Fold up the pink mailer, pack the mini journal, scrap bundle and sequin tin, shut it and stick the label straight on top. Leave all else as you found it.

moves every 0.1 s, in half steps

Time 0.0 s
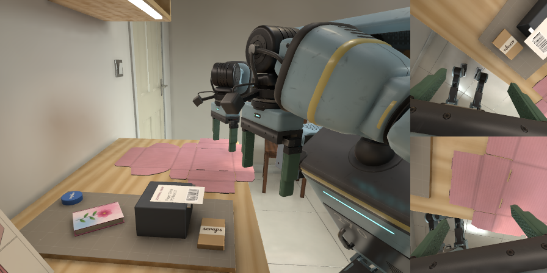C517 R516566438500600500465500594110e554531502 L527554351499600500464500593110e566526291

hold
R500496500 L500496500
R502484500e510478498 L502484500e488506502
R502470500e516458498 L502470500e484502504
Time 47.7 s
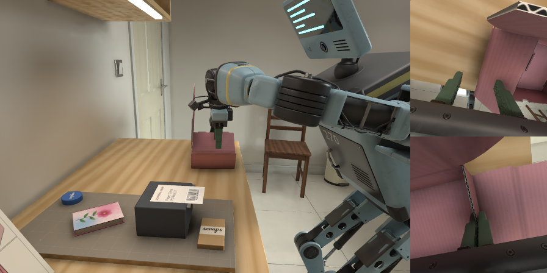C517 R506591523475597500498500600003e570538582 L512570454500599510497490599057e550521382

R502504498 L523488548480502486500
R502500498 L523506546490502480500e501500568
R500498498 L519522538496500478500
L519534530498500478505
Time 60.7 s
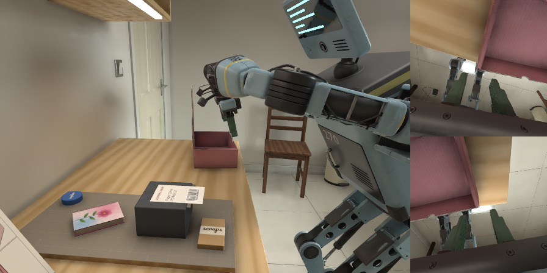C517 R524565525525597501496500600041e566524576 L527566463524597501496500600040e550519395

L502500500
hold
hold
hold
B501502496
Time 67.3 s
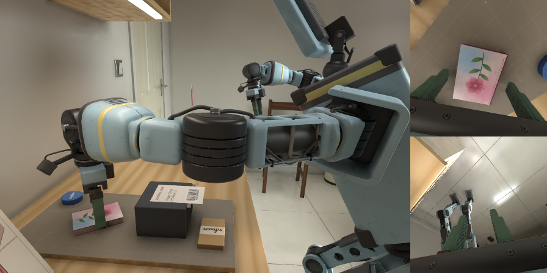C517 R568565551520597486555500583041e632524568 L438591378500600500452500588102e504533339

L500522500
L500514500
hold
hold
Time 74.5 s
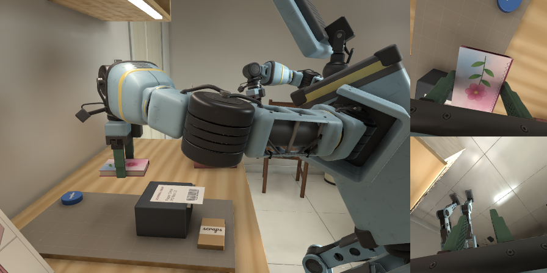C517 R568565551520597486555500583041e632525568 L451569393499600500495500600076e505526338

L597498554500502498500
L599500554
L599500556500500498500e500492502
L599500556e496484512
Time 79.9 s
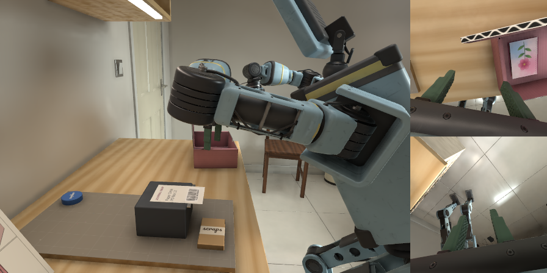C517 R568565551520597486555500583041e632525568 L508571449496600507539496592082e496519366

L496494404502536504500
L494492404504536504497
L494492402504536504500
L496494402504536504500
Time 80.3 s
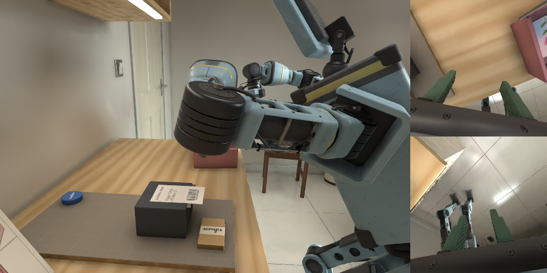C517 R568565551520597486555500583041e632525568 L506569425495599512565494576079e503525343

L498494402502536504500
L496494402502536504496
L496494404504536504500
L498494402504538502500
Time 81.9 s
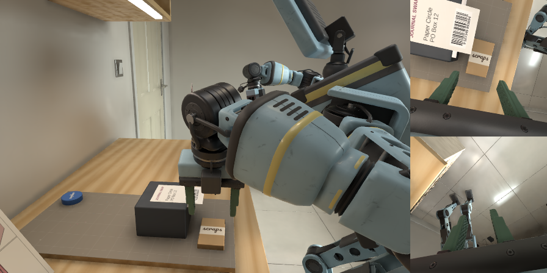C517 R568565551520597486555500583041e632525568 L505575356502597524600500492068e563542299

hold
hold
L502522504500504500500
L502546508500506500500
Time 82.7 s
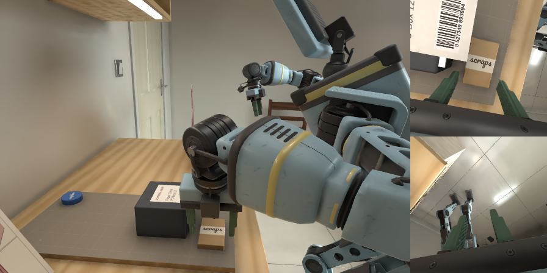C517 R568565551520597486555500583041e632525568 L505587358503597524599500489068e564542298

L500536510e498504500
L502524506
L500512502
L500504500
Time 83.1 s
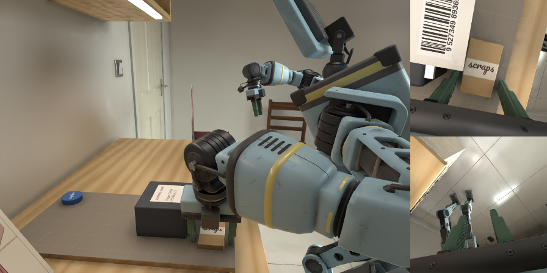C517 R568565551520597486555500583041e632525568 L505594360503597524599500490068e564543298

hold
L500500500500500500484
hold
hold
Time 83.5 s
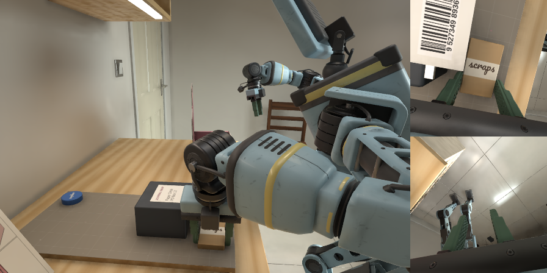C517 R568565551520597486555500583041e632525568 L505594360503597524599500490055e564543298

hold
hold
L500500500500500500497
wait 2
L514472496
L526442495
L534424501500494500500e520506498
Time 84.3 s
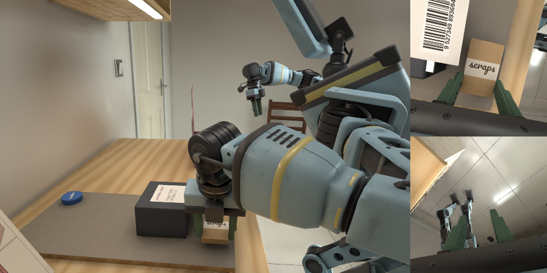C517 R568565551521597486555500583041e632525568 L507590359503597524599500490054e566542298

L534418513500488500500
L515412530500476500500
L493410550500468500500
L481426574500466500500e406482518
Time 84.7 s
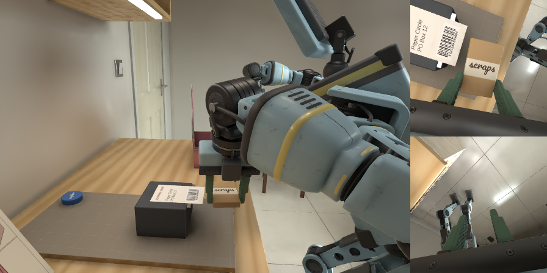C517 R568565551520597486555500583041e632524568 L512572364499597524600500503054e562541299

L478448592500466498500e389482528
L478474604500470498500e383478540
L478492610500474500500
L482500614502474500500
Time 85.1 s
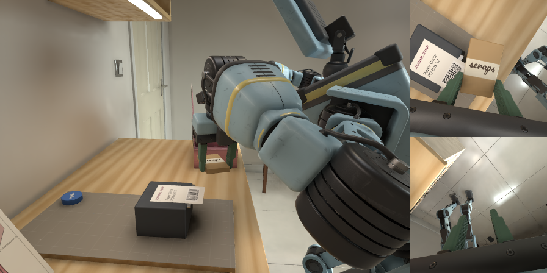C517 R568565551521597486555500583041e632524568 L507563383494597523597500526054e537536307

L490502614502472500500
L498502612502470500500
L506500612500466500500
Re500502500 L514500610500464500500e408482610
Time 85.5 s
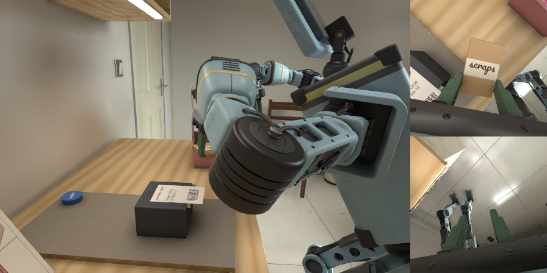C517 R568565551520597486555500583041e632524568 L506563410489597521587500548054e514534326

L522502608502462502500
L524502606502460502500
L524504606500460500500
L522506608500462500500
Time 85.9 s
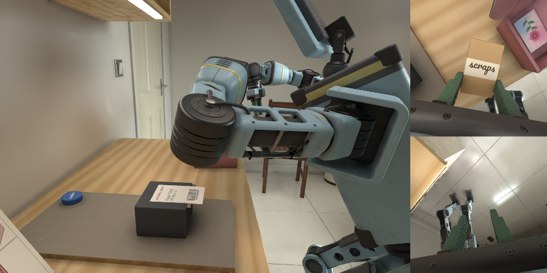C517 R568565551521597486555500583041e632525568 L511564433483597516570501571054e498529353

L518506608502462500500e471482635
L512506608502464500500e484482626
L506508610502464500500e496482624
L502510610500464500500
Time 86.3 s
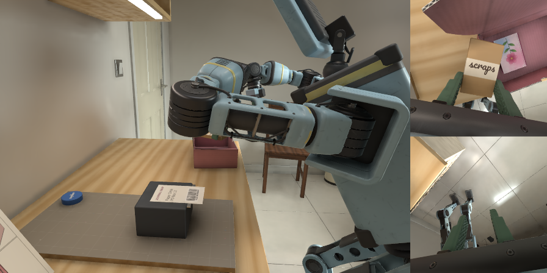C517 R568565551520597486555500583041e632524568 L513565457479597511548500588054e494526382

L500510610500466500500
L498508610502466500500
L498510610502466500500
L498510610502466500500
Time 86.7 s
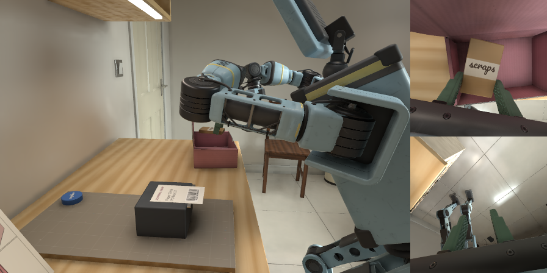C517 R568565551521597486555500583041e632525568 L513567481477597505524501597054e498525407

L498510610500466500500
L498510610500466500500
L498510602502470500500e558498595
L499506562502482500500e539498555
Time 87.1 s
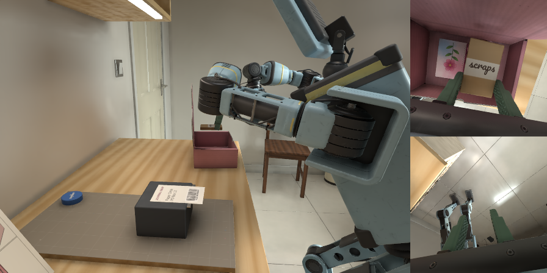C517 R568565551520597486555500583041e632525568 L513570504476597499500501600054e510525430

L498500522502492500500e514496518
hold
hold
hold
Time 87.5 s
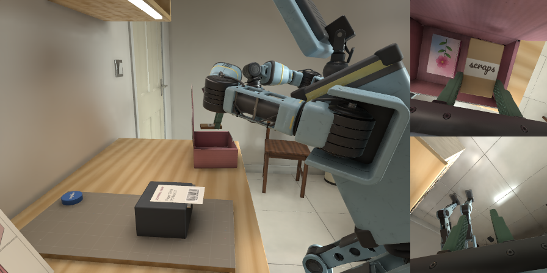C517 R568565551520597486555500583041e632524568 L512570506476597499496500600054e512525432

hold
L498532502
L496564504
L498580502
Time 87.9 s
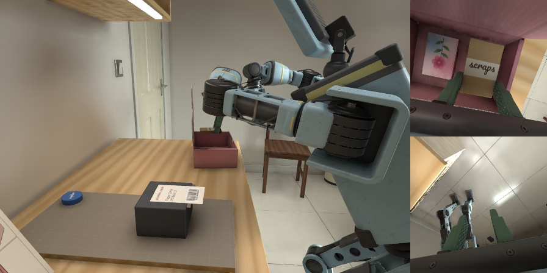C517 R568565551520597486555500583041e632524568 L512574507476597499497500600054e511529432

L500578502
L500574500
L500564500e498528498
L500546500
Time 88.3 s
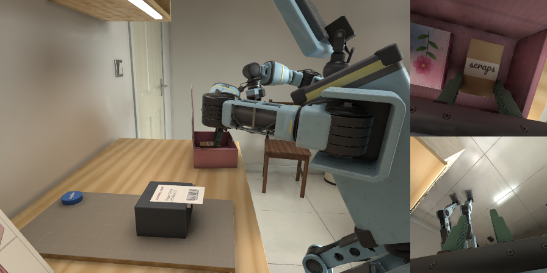C517 R568565551520597486555500583041e632524568 L512592507476597499497500600054e511537432

L500528500500498500513
L500514500
hold
hold
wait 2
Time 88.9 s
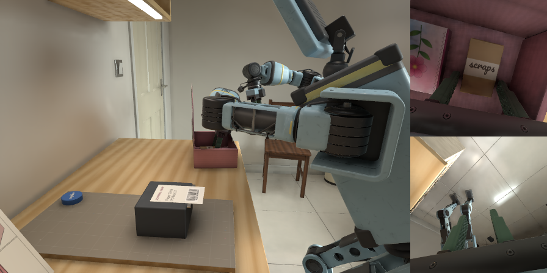C517 R568565551520597486555500583041e632524568 L512596507476597499496500600067e511539432

L500452500
L500406498
L500388492e498438490
L500402476
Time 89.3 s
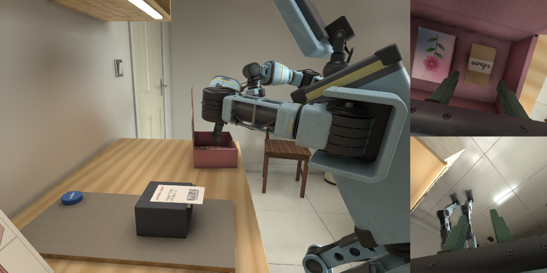C517 R568565551520597486555500583041e632524568 L512583507476597499496500600067e510531432

L497432442
L494464408500500500500
Re500502500 L492478392e450474403
L494480388500500500500e460464401
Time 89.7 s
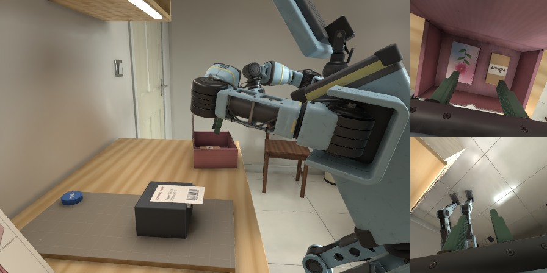C517 R568565551520597486555500583041e632525568 L511570490476597500496499600067e502524417

L496482388e466472397
L496484388498500500504e472488401
L494482390e480480396
L492484390e490468390
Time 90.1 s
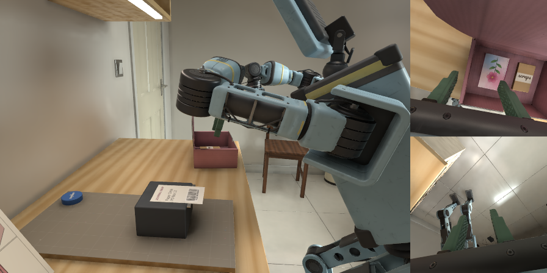C517 R568565551520597486555500583041e632525568 L510566466475597500496499600071e496519395

L490486388e496478388
L484486390e500494388
L466490395
L446494405
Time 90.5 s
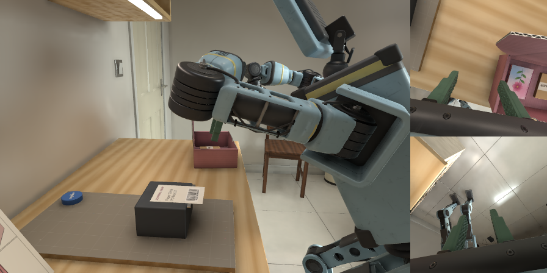C517 R568565551520597486555500583041e632525568 L506563443476597499496500600071e496517370

L423502423
L409508442500500500503
L399512454
L397512460e511518460
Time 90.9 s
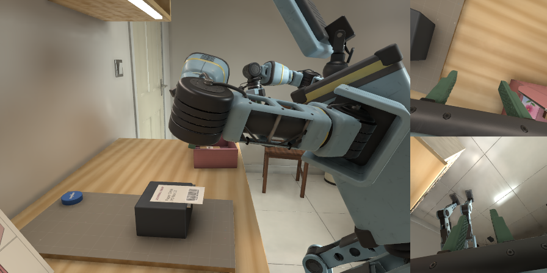C517 R568565551520597486555500583041e632525568 L488564429476597500496500600074e499523353

L395514464e509512472
L395512464500500500504e506510480
L395512464
L397512464
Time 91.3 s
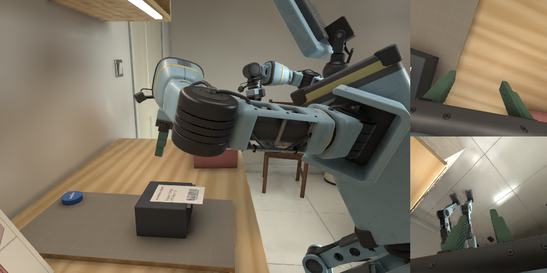C517 R568565551520597486555500583041e632525568 L466567421477597499496500600078e500526349

L395514464
L395514464
L395512466
L397512466e489500528
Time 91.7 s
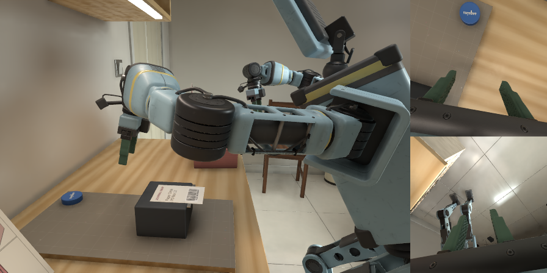C517 R568565551520597486555500583041e632525568 L446569413477597499496500600078e499528351

L397512468e487500536
L397514468502500502500e485498548
L405518470
L410516474
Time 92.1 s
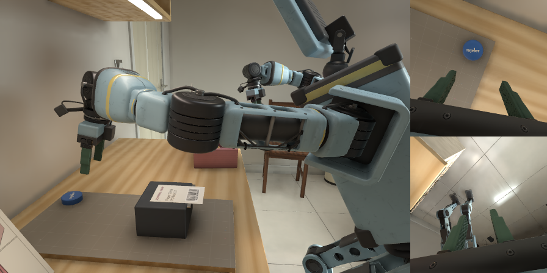C517 R568565551521597486555500583041e632525568 L421573404476597499496500600078e496528360

L430530481
L454558489
L476558496
L490532500
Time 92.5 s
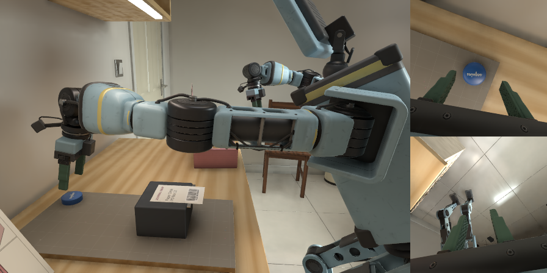C517 R568565551520597486555500583041e632525568 L411582401476597499496500600078e494533370

hold
hold
hold
L500518496
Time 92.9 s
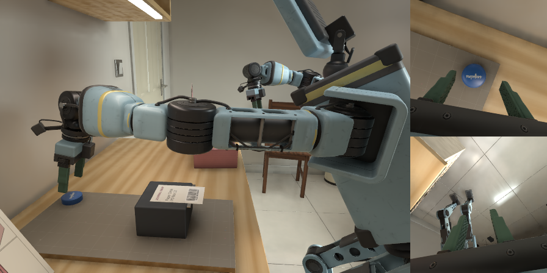C517 R568565551520597486555500583041e632525568 L410583401475597499496500600078e494533370

L502536492
L502542492
L500534498500500500488
L500528500
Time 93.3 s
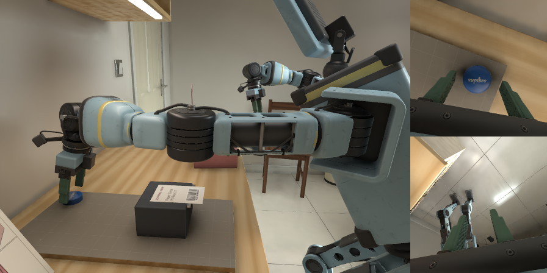C517 R568565551520597486555500583041e632525568 L411591399476597499496500600078e494537368

L500522502
L500514500
L500504500
hold
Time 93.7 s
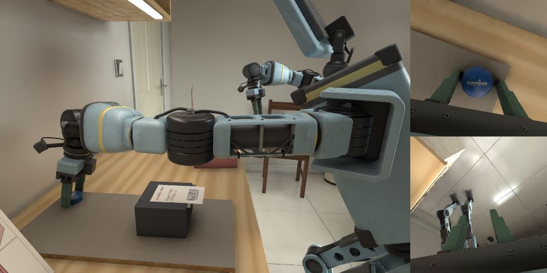C517 R568565551520597486555500583041e632525568 L411594400476597499496500600066e494539368

L500498500500500500483
L500500500
hold
L500500500500500500497
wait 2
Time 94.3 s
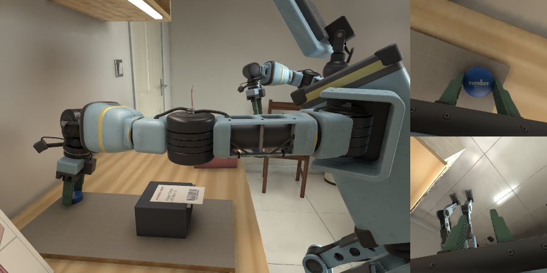C517 R568565551520597486555500583041e632525568 L411594400476597499496500600050e494539368

L500500500500500500496
L500500500500500500508
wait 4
L502474500
L510448502
L536444513
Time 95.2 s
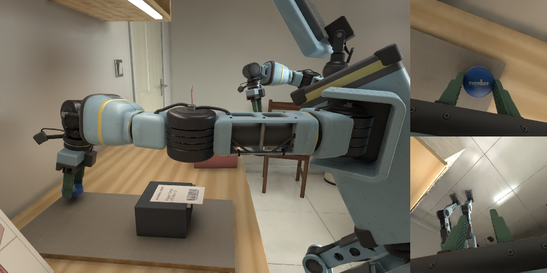C517 R568565551520597486555500583041e632525568 L412587400475597499496500600050e494536367

L564458521
L581468528
L593472534
L599476536e515486454
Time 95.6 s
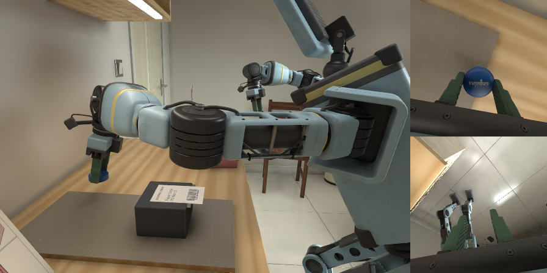C517 R568565551520597486555500583041e632525568 L428581406475597499496500600050e497534354

L599476536
L599478536
L599476538
L601476538498500498500
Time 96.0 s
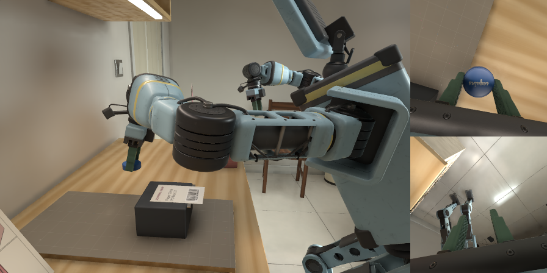C517 R568565551520597486555500583041e632525568 L449576414475597500496499600050e500532348

L601476538
L599476538e502482502
L599478538
L601478538
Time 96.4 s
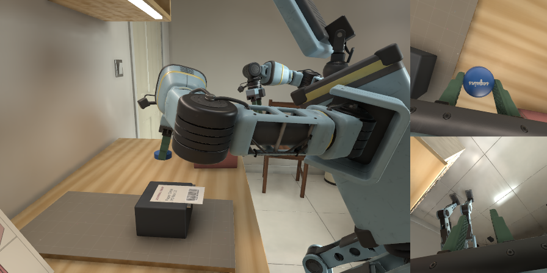C517 R568565551520597486555500583041e632525568 L473570423476597499496500600050e500529348

L601478538
L599476538500500500500
L599476540e489476542
L595480548e487472558
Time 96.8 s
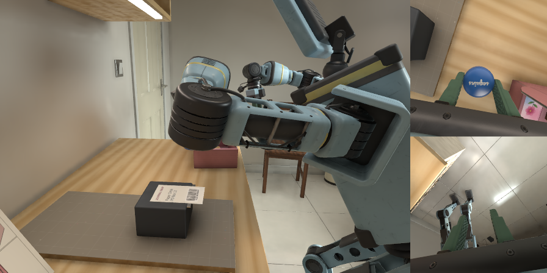C517 R568565551521597486555500583041e632525568 L491565430475597499496500600050e498525355

L589484556e487470574
L575492573e486472590
L558500589
L536508599
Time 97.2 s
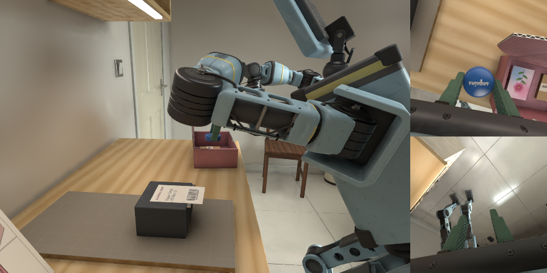C517 R568565551520597486555500583041e632525568 L509564447476597499496500600050e495519373

L518514604
L506518606
L504520606
L502520606
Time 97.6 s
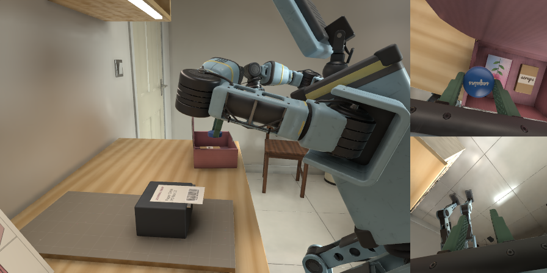C517 R568565551521597486555500583041e632525568 L510567467476597499496500600050e496520396

L502520604e524504592
L501514572
hold
L498500502
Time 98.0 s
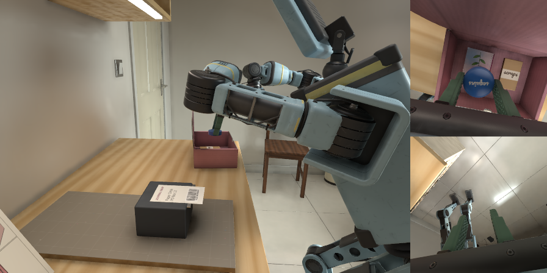C517 R568565551520597486555500583041e632525568 L511570482475597499496500600050e500521410

hold
L498500500
hold
hold
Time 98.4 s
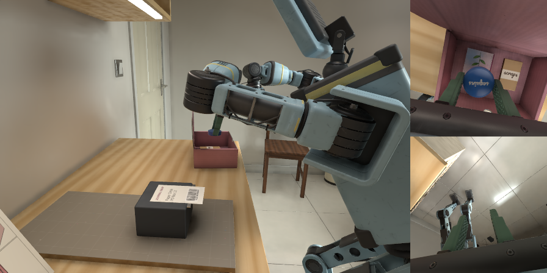C517 R568565551520597486555500583041e632525568 L510570482475597499496500600050e500521410

L498498502
hold
hold
hold
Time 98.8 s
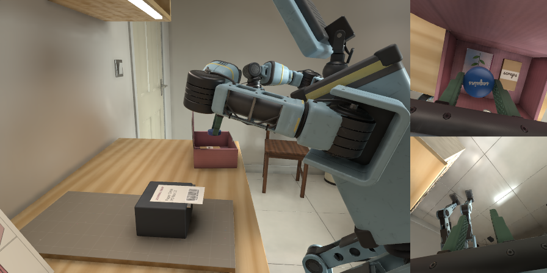C517 R568565551520597486555500583041e632525568 L510570482475597499496500600050e500521410

L502538498
L502574498
L500592498
L500586500e496540504
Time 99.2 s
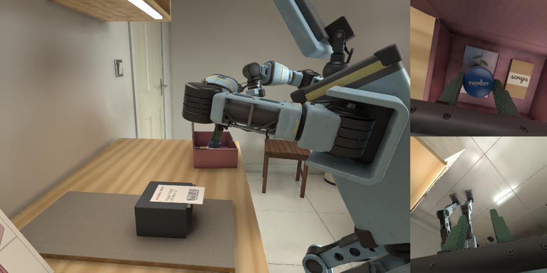C517 R568565551520597486555500583041e632525568 L510585482476597499496500600050e499528410

L502564500
L502536500500500500514
L500516498
hold
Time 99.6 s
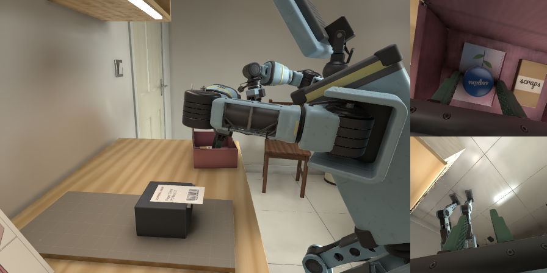C517 R568565551520597486555500583041e632525568 L510592482476597499496500600064e498532410

hold
hold
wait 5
L502460500
L502420498
